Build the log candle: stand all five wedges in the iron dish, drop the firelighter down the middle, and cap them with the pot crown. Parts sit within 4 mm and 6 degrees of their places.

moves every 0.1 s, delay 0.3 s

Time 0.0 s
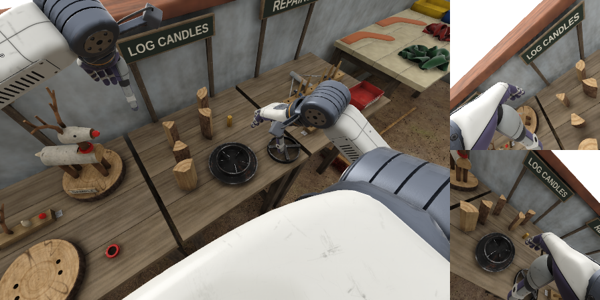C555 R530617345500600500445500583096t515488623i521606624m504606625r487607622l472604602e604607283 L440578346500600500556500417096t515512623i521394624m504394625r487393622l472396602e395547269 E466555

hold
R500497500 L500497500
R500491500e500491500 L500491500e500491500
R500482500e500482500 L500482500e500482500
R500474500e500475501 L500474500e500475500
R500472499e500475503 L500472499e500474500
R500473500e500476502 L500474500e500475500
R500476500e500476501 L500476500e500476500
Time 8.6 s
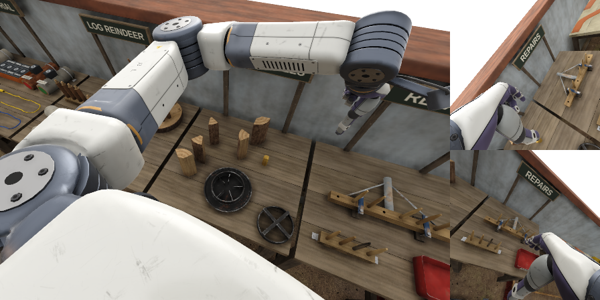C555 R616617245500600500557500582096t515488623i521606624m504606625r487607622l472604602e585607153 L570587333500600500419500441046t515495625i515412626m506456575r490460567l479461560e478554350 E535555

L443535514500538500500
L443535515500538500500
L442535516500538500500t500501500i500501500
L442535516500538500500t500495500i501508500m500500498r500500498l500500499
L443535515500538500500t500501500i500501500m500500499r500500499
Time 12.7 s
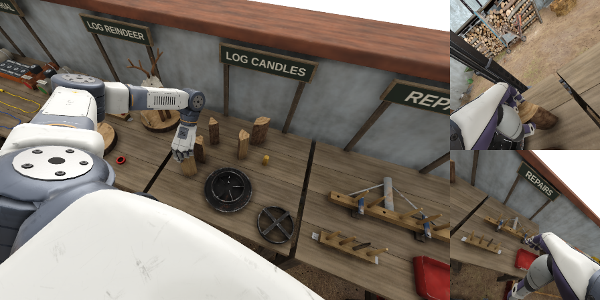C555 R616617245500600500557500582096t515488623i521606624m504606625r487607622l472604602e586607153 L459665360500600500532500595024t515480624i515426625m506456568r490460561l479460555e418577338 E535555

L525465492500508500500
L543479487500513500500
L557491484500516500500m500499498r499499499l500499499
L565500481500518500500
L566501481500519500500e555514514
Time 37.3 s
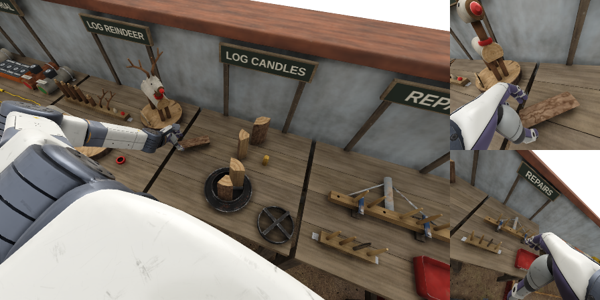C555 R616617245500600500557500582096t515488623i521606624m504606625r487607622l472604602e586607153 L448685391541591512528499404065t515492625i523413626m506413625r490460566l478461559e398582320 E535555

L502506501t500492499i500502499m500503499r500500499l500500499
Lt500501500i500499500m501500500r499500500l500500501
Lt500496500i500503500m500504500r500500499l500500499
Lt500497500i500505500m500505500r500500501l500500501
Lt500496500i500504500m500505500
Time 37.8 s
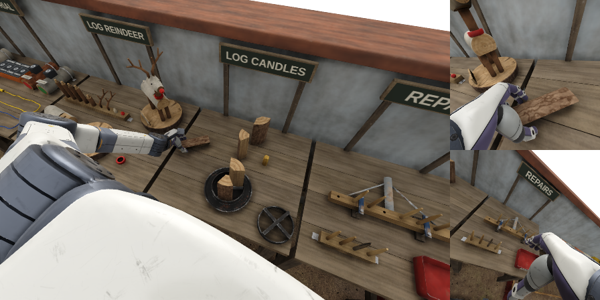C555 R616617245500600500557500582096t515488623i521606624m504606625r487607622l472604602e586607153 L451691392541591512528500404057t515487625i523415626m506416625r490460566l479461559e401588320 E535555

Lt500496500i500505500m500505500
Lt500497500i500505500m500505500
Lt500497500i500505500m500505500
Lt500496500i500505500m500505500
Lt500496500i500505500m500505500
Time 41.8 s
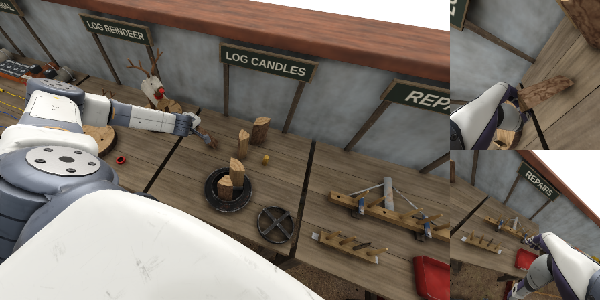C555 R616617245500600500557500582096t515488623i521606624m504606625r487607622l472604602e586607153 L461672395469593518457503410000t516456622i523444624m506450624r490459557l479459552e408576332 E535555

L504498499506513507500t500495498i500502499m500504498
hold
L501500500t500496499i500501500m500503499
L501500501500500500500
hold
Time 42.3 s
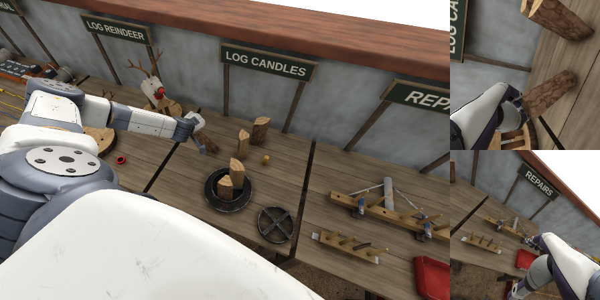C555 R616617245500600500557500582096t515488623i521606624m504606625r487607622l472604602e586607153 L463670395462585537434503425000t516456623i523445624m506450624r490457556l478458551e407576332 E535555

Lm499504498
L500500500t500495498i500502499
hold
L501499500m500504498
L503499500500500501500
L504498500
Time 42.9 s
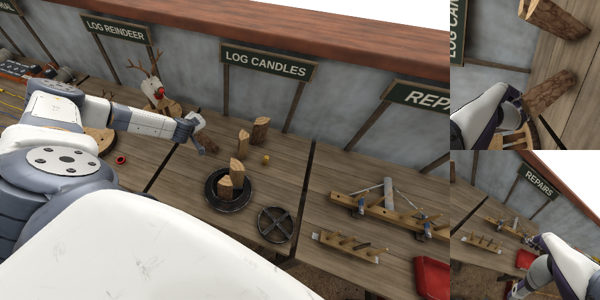C555 R616617245500600500557500582096t515488623i521606624m504606625r487607622l472604602e586607153 L463670396462584539433504426000t516456623i523445624m506451625r490457556l478458551e407576332 E535555

L506498500500500502500
L507497501500500502500
L509497501500500502500
L509496501500500502500
L510496501500500502500
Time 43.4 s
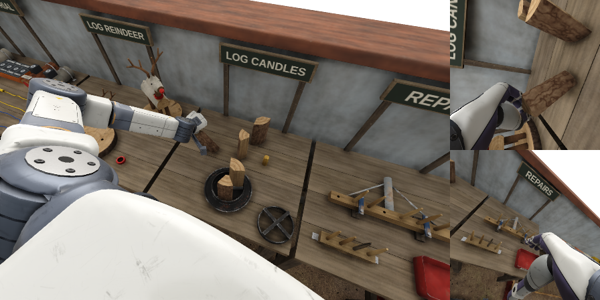C555 R616617245500600500557500582096t515488623i521606624m504606625r487607622l472604602e586607153 L465669396460583539433502426000t516456623i524445624m506451625r490457556l478458551e408576332 E535555

L509497501500500502500
L509498500500500503500
L509498501
L510498501499500502500
L508498501499500502500
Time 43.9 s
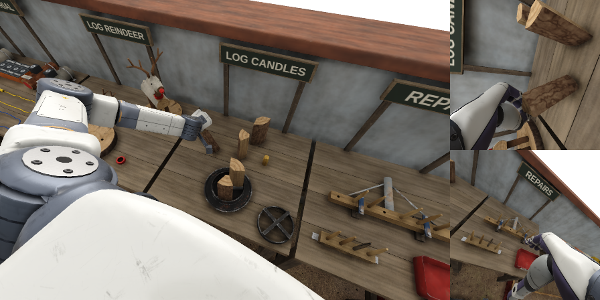C555 R616617245500600500557500582096t515488623i521606624m504606625r487607622l472604602e586607153 L469667396457582538433500426000t516456623i524445624m506451625r490457556l478458551e411577334 E535555

L508498501500500502500
L508498500500500502500
L508498500500500502500
L508498501500500502500t500495498i499502500
L508499501500500502500t500492497i499503499m500505497
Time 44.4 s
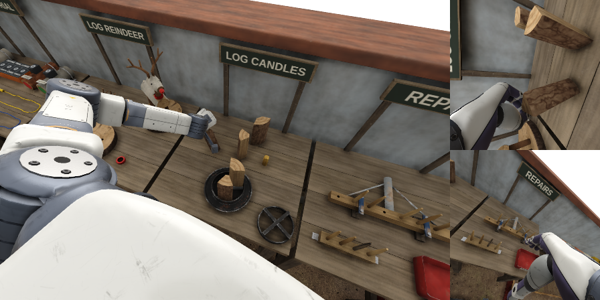C555 R616617245500600500557500582096t515488623i521606624m504606625r487607622l472604602e586607153 L473666397454581538433497426000t516456623i524445624m506451625r490457556l478458551e414578336 E535555

L509499501500500502500t500490496i499504499m500506497
L509499500500500502500t500488495i499505498m499507496
L508499501500500502500t500489496m499506497
L507499500t499496499i500502500m500503499
L505500500500500501500i500501500
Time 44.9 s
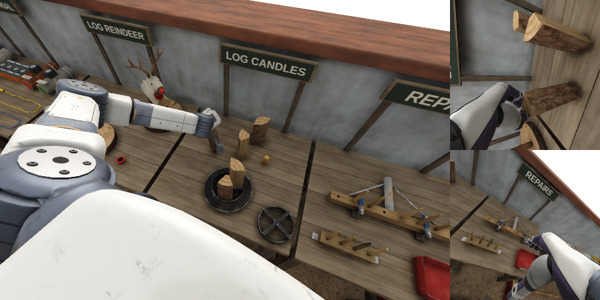C555 R616617245500600500557500582096t515488623i521606624m504606625r487607622l472604602e586607153 L477665397452579538433495426000t517455623i523445624m507451624r490457556l478458551e418580337 E535555

L503500500500500501500t500494498i499503499m500504498
Lt500490496i499505498m499505497
Lt500488495i499506498m499506496
Lt500487494i499507498m499507496
Lt500492497i499504499m499504498
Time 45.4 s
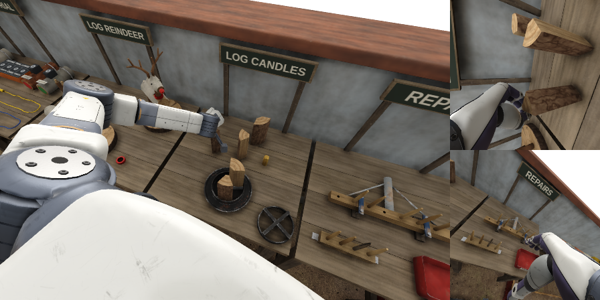C555 R616617245500600500557500582096t515488623i521606624m504606625r487607622l472604602e586607153 L480665397450578538433493426000t517455623i523445625m507451625r490457556l478458551e420581338 E535555

L500499500t499496498i499502499m499503499
L499496502
L498490504t499495498i499503499
L498484505t500492497i499504498m500504497
L498480503t500490496i499505498m500505497
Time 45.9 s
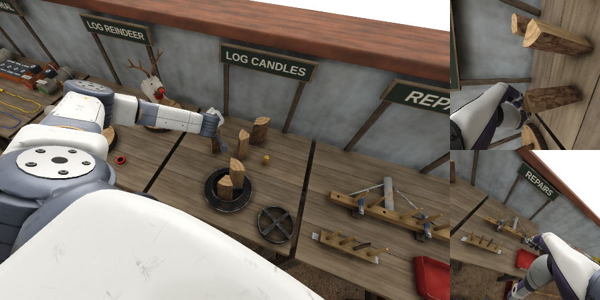C555 R616617245500600500557500582096t515488623i521606624m504606625r487607622l472604602e586607153 L480665397450578538433493426000t517455623i523445625m505452625r490457556l478458551e420581338 E535555

L499478501t500488495i499506498m500506497
L499478500t501486494i499507497m500506496
L500484501t501485493i499508497m499507496
Lt500491496i499505498m499504498r499499498l500499499
L500499500t499499500i499501500m501500500l500499498
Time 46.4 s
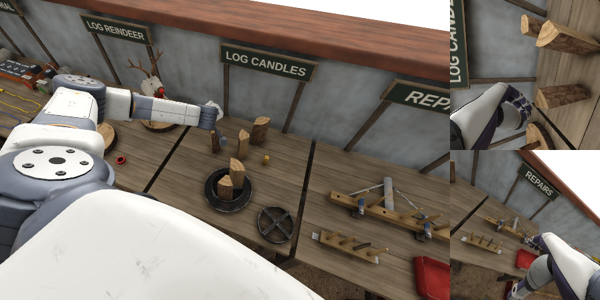C555 R616617245500600500557500582096t515488623i521606624m504606625r487607622l472604602e586607153 L479657398450578538433493426000t517454622i523446625m506452624r490457556l478458551e418577338 E535555

Lt499503501i500499500m501498501r499500500l500501500
Lr500501503l501502503
Lt498503500i500499500
Lt498511503i500489503m499503495
Lt498526504i500476504m498510480r500500502l500500501
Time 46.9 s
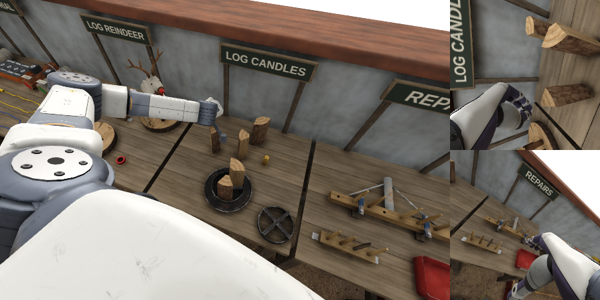C555 R616617245500600500557500582096t515488623i521606624m504606625r487607622l472604602e586607153 L479654399450578538433493426000t517455623i524444625m506452624r489457555l478458550e416576338 E535555

Lt498539503i495461500m499508463r500500503l501501502
Lt499545497i492464496m501500461r500501504l501502506
Lt500533496i493477495m501494474l500501504
Li496489497m502496489r500500502l500500503
Lm501498496r500500502l500500502
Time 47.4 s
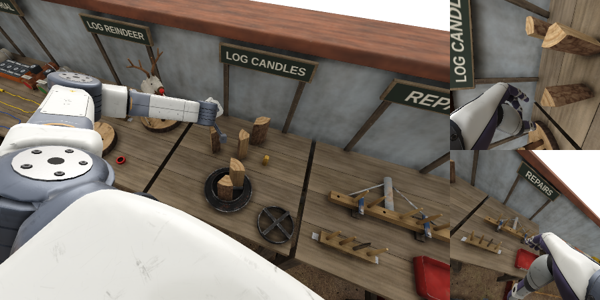C555 R616617245500600500557500582096t515488623i521606624m504606625r487607622l472604602e586607153 L479654399450578538433493426036t515487627i521411628m504463593r490458560l479460554e416576338 E535555

Lr500500502
Lt500499500i499503501r500502503l501500502
L499498501496500495500t500488502i499512502e495492500
L498495502489500486500t500484501
L496491503482500477500t500486500i500513500
L495489502478500472500t499490500i500510500
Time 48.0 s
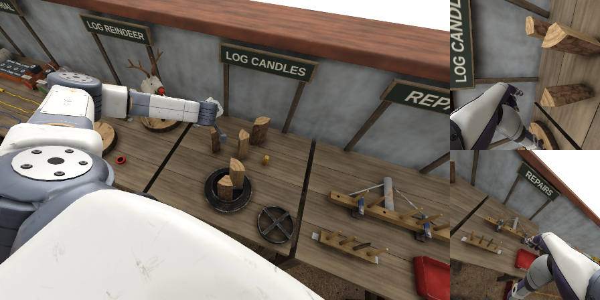C555 R616617245500600500557500582096t515488623i521606624m504606625r487607622l472604602e586607153 L479654399450578538433493426072t515512623i515395624m506456574r490459564l478461559e416576338 E535555

L496489502478501472500t499497500i500502500
L501490502481503475500t500488500i500510500m500500499r500500499l500500498
L511493499485508481500t500495500i500504500m499500500r500499500l500500499
L529497491491519489500t501489499i501511499m500500498r500499498l500500498
L545501483496530495500t500503500i500498500m500500501r500500501l500500501
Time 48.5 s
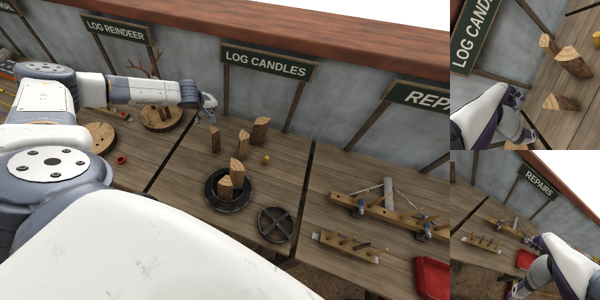C555 R616617245500600500557500582096t515488623i521606624m504606625r487607622l472604602e586607154 L479651398481597513431496428044t515493624i515412626m506456574r490460566l479461560e408567335 E535555

L555505477498537499500i500497500
L557507477499539500500
L557510477500540500500e543521516
L552512478500538500500e546521514
L544513482500532499500e543519510
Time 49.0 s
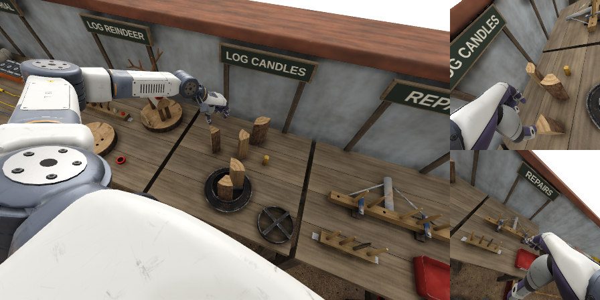C555 R616617245500600500557500582096t515488623i521606624m504606625r487607622l472604602e586607153 L494650393500600500410500457036t515488624i515418626m506456574r490460566l478461559e413569338 E535555

L531511487500523499500
L516507493500512500500
hold
L499500500500501500500
hold
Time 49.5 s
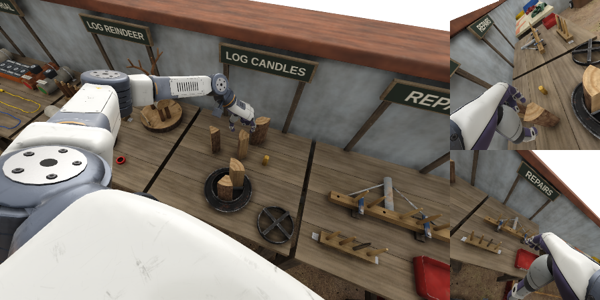C555 R616617245500600500557500582096t515488623i521606624m504606625r487607622l472604602e585607153 L517656384500600500401500512039t515490624i515416625m506456574r490460566l478461560e432578344 E535555

hold
L500509501t500499500i500502500
L500518501t500495500i500504500m500500499r500500499
L500523500t500497500i500503500m500501500r501500500
L500520500t500494500i500505500m500500499r500500499l501500499
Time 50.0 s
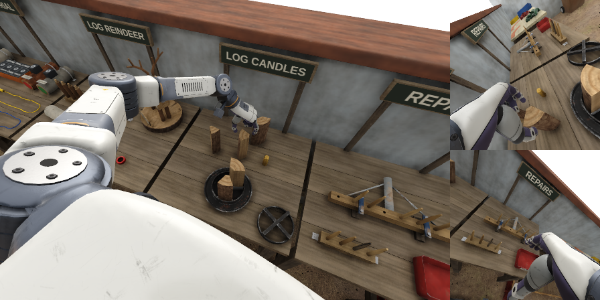C555 R616617245500600500557500582096t515488623i521606624m504606625r487607622l472604602e586607153 L519656383500600500401500516039t515490624i515416625m506456574r490460566l478461560e435579344 E535555

L500512500t500497500i500505500m500500501r500500501l501500500
L500506500t500496500i500505500
Lt500496500i500505500
Lt500496500i500505500
Lt501500500i500501500
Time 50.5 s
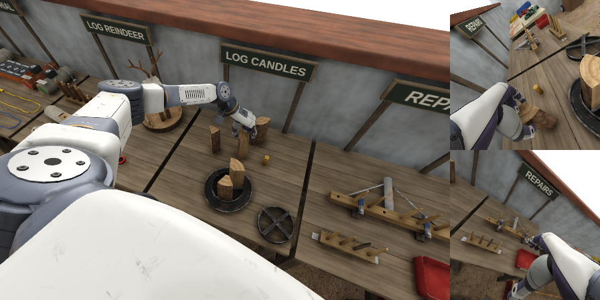C555 R616617245500600500557500582096t515488623i521606624m504606625r487607622l472604602e586607153 L518664383500600499401500516030t515484624i515423625m506456574r490460566l479461559e438584343 E535555

Lt501493499i501508499m500500499r500500499l500500499
Lt501486497i501514497m500500497r500500497l500500497
Lt501481496i502519495
Lm500500497r500500497l500500497
Lt501480496i502519496m500500497r500500497
L500500500m500500497r500500497l501499498
L500498500m500500497r500500497l501499498
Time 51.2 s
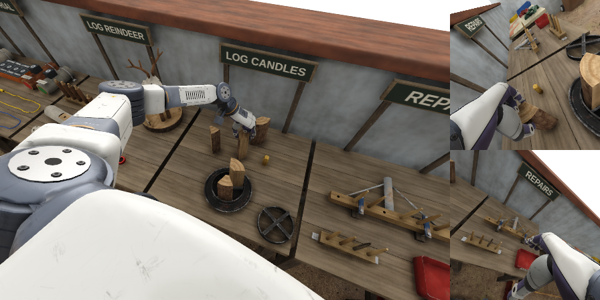C555 R616617245500600500557500582096t515488623i521606624m504606625r487607622l472604602e586607153 L518665383500600500401500516024t515481624i515427625m506457572r490460564l479461557e438584343 E535555

L500484499
L501467498501498500500m500500497r500500497l500500498
L505461494501492500500
L509466487500486500500t501481496m500500497r500499498l500500498e482476504
L513480481499479500500
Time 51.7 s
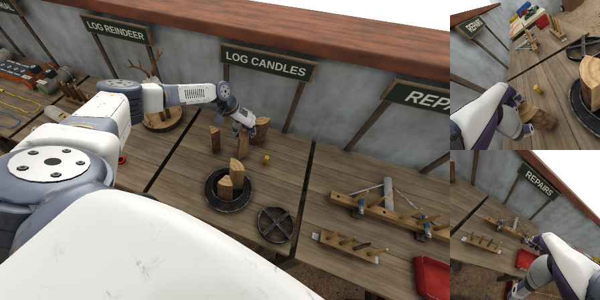C555 R616617245500600500557500582096t515488623i521606624m504606625r487607622l472604602e586607153 L518661383500600500401500516024t515481624i514427625m506456567r491460560l479460554e437583343 E535555

L516491479500476500500
L518499477499474500500i503519495m500499498r499499499l500499499e495497499
L518500477499474500500e500509497
L518501476499473500500e502519494
L518500474500471500500m500499500r500498499l500499500e506521494
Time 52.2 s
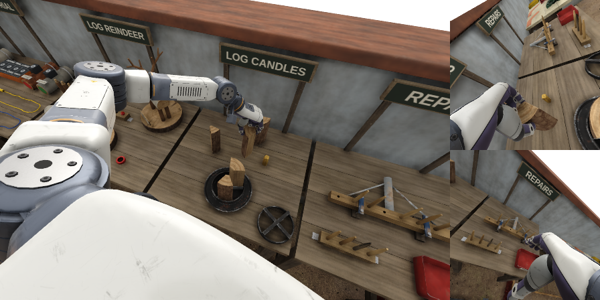C555 R616617245500600500557500582096t515488623i521606624m504606625r487607622l472604602e586607153 L524650376499600501401500487024t515481624i514427625m506456564r491459557l479460552e430573345 E535555

L519500472501467500500e512525494
L520500468501464499500e519529493
L519500465501461499500e526533492
L516499463501461500500
L512499462500460500500
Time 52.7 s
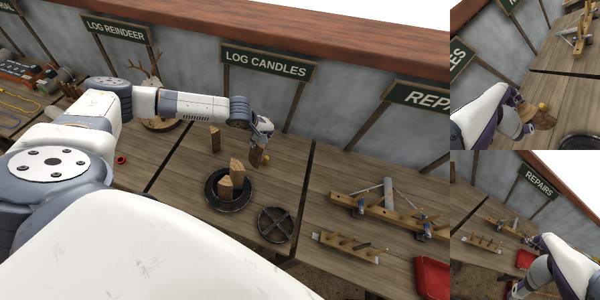C555 R616617245500600500557500582096t515488623i521606624m504606625r487607622l472604602e586607153 L533651363499600500419499442025t515481624i515427625m506455563r490457556l478458551e432581343 E535555

L509499461500461500500
L505500462500461501500
L500500465500461501500e542528481
L492501469500460501500e535525479
L485501475500462501500e527512488
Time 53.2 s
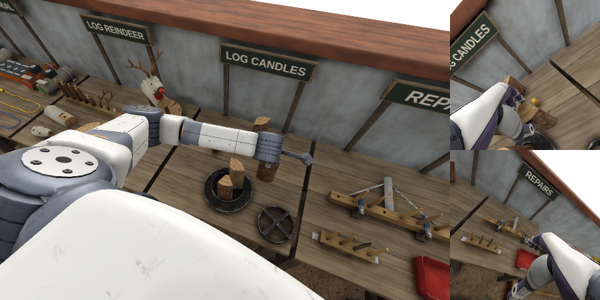C555 R616617245500600500557500582096t515488623i521606624m504606625r487607622l472604602e586607153 L539650345501600500471500404025t515481624i515427625m506455563r490457556l478458551e447597337 E535555

L480501482499467501500e523479515
L476500489499470501500e522452535
L470500494499469502500e519444537
L463500495499465502500e512453527
L460500495499465502500e501467517
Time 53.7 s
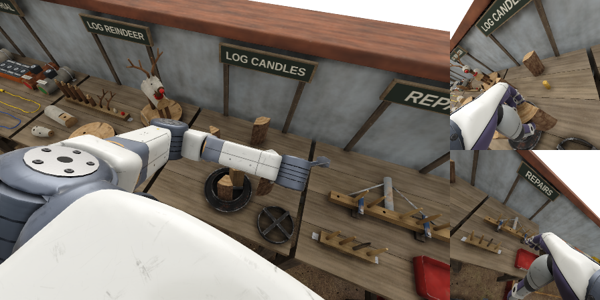C555 R616617245500600500557500582096t515488623i521606624m504606625r487607622l472604602e586607154 L534651332502600500530500405025t515481624i515427625m506455563r490457556l478458551e462604333 E535555

L460501497499468502500e491480511
L464504502499476502500e483490507
L470507509499487501500e478494505
L479507511499495501500
L489504507
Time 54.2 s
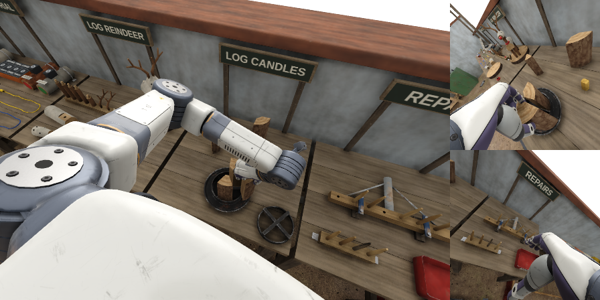C555 R616617245500600500557500582096t515488623i521606624m504606625r487607622l472604602e586607154 L517651330501600501575500433025t515481624i515427625m506455563r490457556l478458551e465585344 E535555

hold
hold
hold
hold
L499501501
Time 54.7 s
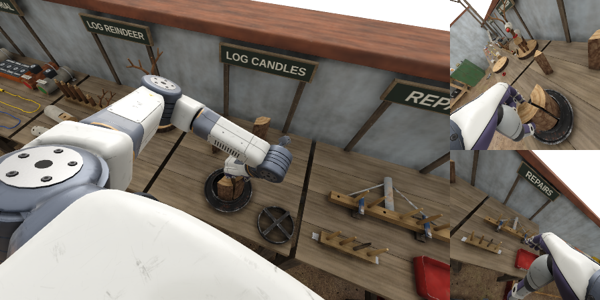C555 R616617245500600500557500582096t515488623i521606624m504606625r487607622l472604602e586607153 L510653333500600500579500439025t515481624i515427625m506455563r490457556l478458551e458584345 E535555

L499503501
L499505501
L499506501500501499500
L499506501
L499506500
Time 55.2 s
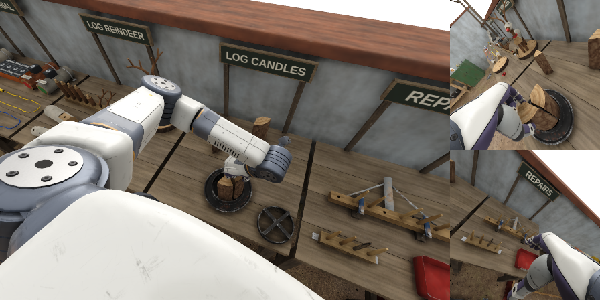C555 R616617245500600500557500582096t515488623i521606624m504606625r487607622l472604602e586607153 L510654333500600500579500439025t515481624i515427625m506455563r490457556l478458551e458584345 E535555

L500506500
L500506500
L499506500500500501500
L499505500
L499505500501500501500
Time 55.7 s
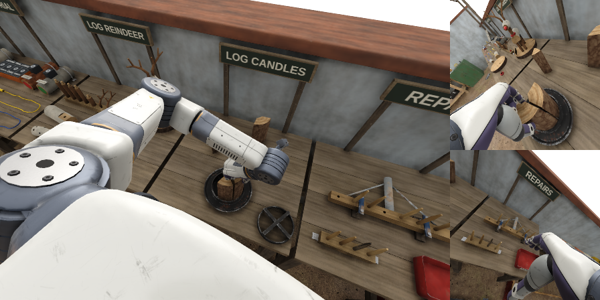C555 R616617245500600500557500582096t515488623i521606624m504606625r487607622l472604602e586607153 L510657333501600500579500438025t515481624i515427625m506455563r490457556l478458551e458585345 E535555

L499505501
L499506500t500480496
L500506500
L500504500
hold
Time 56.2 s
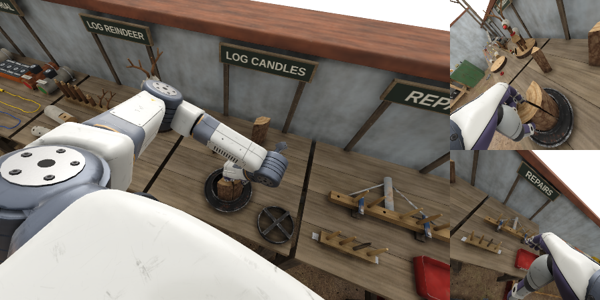C555 R616617245500600500557500582096t515488623i521606624m504606625r487607622l472604602e586607153 L509660333499600501579501438025t515481624i515427625m506455563r490457556l478458551e458586344 E535555

hold
L500500500t500485497i502514497
Lt500495499i501505499
Lt500501500i500499500
Lt500503500i500497500
Lt500505500i500495500
Lt501505500i500494500m500501505r500502504l501502503
Lt501503500i500497500m500502507r500501503l500501503
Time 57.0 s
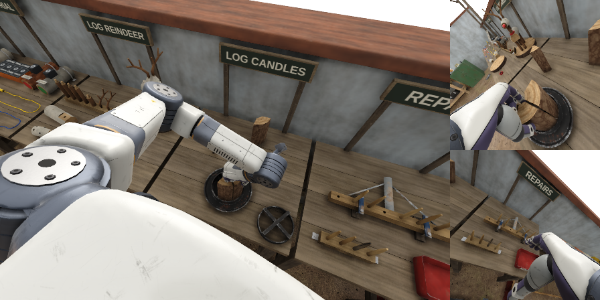C555 R616617245500600500557500582096t515488623i521606624m504606625r487607622l472604602e586607153 L510662334499600501579501439028t514483624i515425625m506455563r490457556l478458551e458587344 E535555

Lt501500500m500502507r500502506l501502505
L500497500m500500506r500500504l500501503
L500483500m500500504r500500504
L501469502499500500500m500500503r500500502l500500502e497484507
L504466511499501500500r500500502e497479509
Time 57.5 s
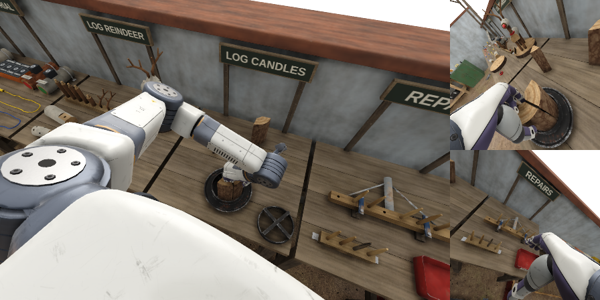C555 R616617245500600500557500582096t515488623i521606624m504606625r487607622l472604602e586607153 L509661334499600501579501438033t515487624i515420625m506457570r490459561l479460555e458587344 E535555

L509474522499504499500t500501500i500499500r500500502e498479509
L515487537500507500500l500500502e501483507
L521496550500510500500t500502500i500498500r500501501e505484506
L525500558500511500500r500501501e509485505
L526502560500512500500t500502500i500498500e511486504
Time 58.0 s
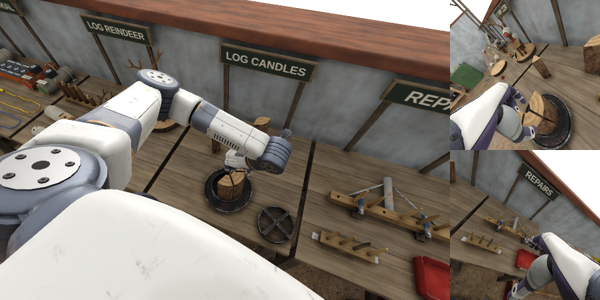C555 R616617245500600500557500582096t515488623i521606624m504606625r487607622l472604602e586607154 L512650339500600500577500436033t515487624i515420625m506457574r490459565l478460558e457581347 E535555

L527502561500512500500l501501500e514490502
L526503562501512500500t500502500i500498500e516492501
L526505562501512499500e520494500
L526507562501512499500
L526509560501512499500
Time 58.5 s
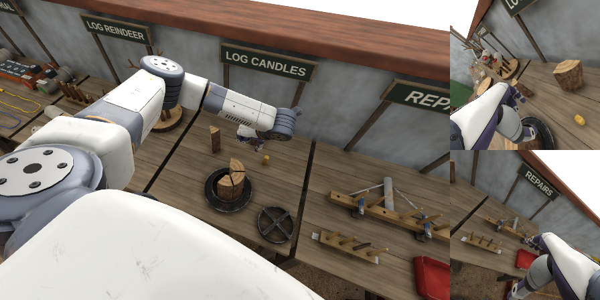C555 R616617245500600500557500582096t515488623i521606624m504606625r487607622l472604602e586607153 L523650367499600499564500423037t515489624i515418625m506457574r490460566l479461559e462574349 E535555

L525511558501511499500
L521512549501510500500
L517510538501508500500
L510507522
L504504509501502499500
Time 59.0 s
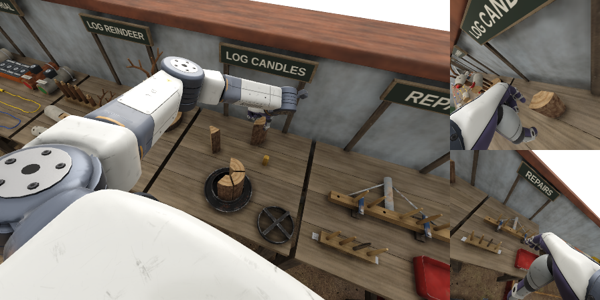C555 R616617245500600500557500582096t515488623i521606624m504606625r487607622l472604602e586607153 L535654396500600499548500412039t514490624i515416625m506457574r490460566l479461559e473574347 E535555

hold
hold
hold
hold
hold
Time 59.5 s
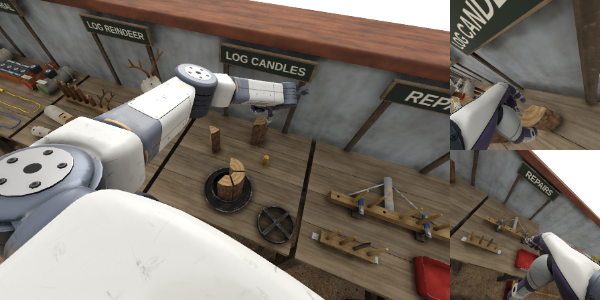C555 R616617245500600500557500582096t515488623i521606624m504606625r487607622l472604602e586607153 L539656404500600500543500410039t514490624i515416625m506457574r490460566l479461559e481576345 E535555

hold
L501500500
hold
hold
hold
L500509499t500499500i500501500
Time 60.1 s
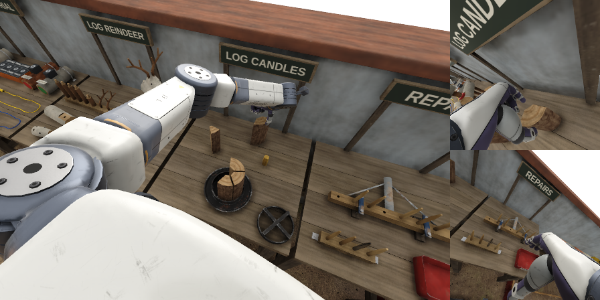C555 R616617245500600500557500582096t515488623i521606624m504606625r487607622l472604602e586607153 L539656404500600500543500410039t514490624i515416625m506457574r490460566l479461559e481576345 E535555

L499517499t501494500i501506500m500500499r500500499e508506496
L499522499t500497500i500503500m500499500r499500500
L500520501t501494500i501505500r500500499
L500514500t500497500i500504500m500500501r500500501
Lt500496500i500505500
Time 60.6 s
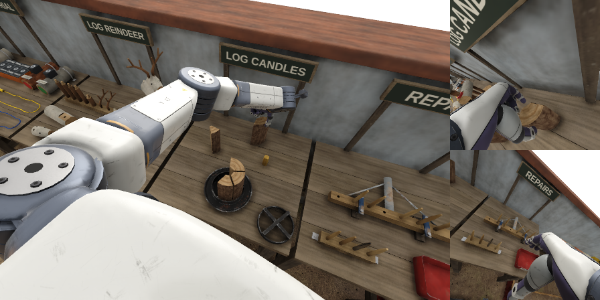C555 R616617245500600500557500582096t515488623i521606624m504606625r487607622l472604602e586607153 L539660404500600500543500410034t515487624i515420625m506457574r490460566l479461559e482578344 E535555

Lt500497500i500505500
L500500500t500496500i500505500
Lt500499500i500501500
Lt500492499i500507499m500500498r500500498l500499499
Lt501485497i502515497m500500497r500500497l500500498
Lt501482496i502519496m500500497r500500497l501500497
Lm500500497r500500497l501500497
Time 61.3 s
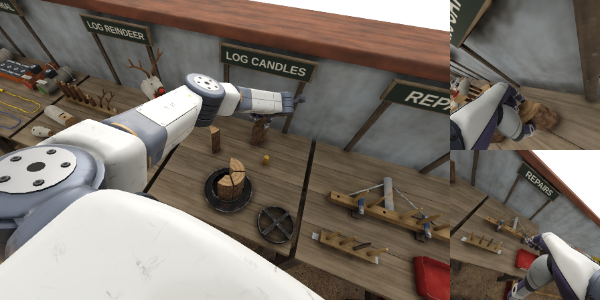C555 R616617245500600500557500582096t515488623i521606624m504606625r487607622l472604602e586607153 L539665404500600500543500410027t515482625i515425626m506457574r490460567l479461559e485580342 E535555

L500501500t501481496i502520495m500500497r500500497
Lm500500497r500500497l500500498
L500498500m500500497r500500497l500500498
L499484500
L497469499500502500500t502481496m500500497r500499497l500499498
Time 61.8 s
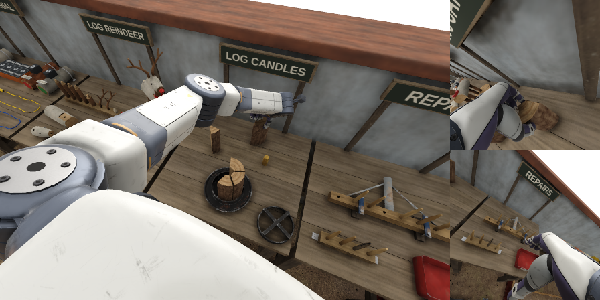C555 R616617245500600500557500582096t515488623i521606624m504606625r487607622l472604602e586607153 L539665404500600500543500410024t515481624i515427625m506456569r490460562l479461555e485580342 E535555

L490461494500507500500
L479465486500515500500m500500497l500499498
L464478477500524500500m500499498r499499499e430474519
L452490470499532500500
L445499464499536500500
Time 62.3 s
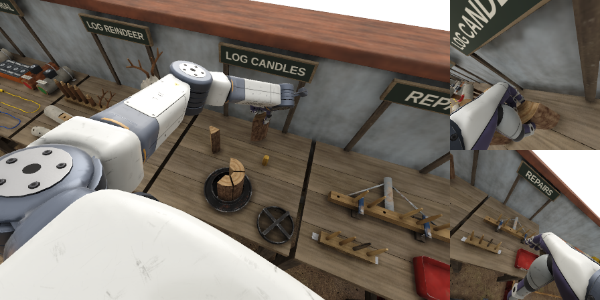C555 R616617245500600500557500582096t515488623i521606624m504606625r487607622l472604602e585607153 L536654402500600501537501407024t515481624i515427625m506456565r490459558l479460552e477575346 E535555

L445500462499538500500m500499499r500499499l500499499
L445501461499538500500e418483485
L445501461499538500500e422481478
L445500462499538500500e428482472
L446500463500539500500e432481467
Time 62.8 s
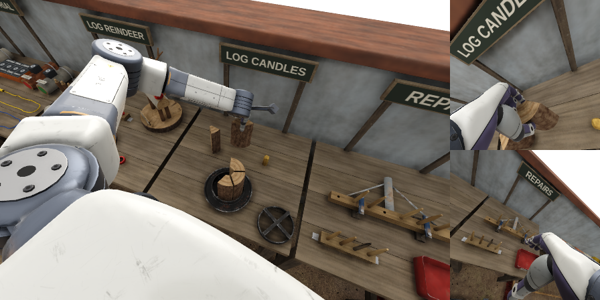C555 R616617244500600500557500582096t515488623i521606624m504606625r487607622l472604602e586607153 L514650387500600501484501401025t515481624i515427625m506455563r490458557l478459551e440565349 E535555

L451500462500539500500
L459501461499538500500
L473500460499537500500
L487500460499535499500
L504500458500534499500e495496495
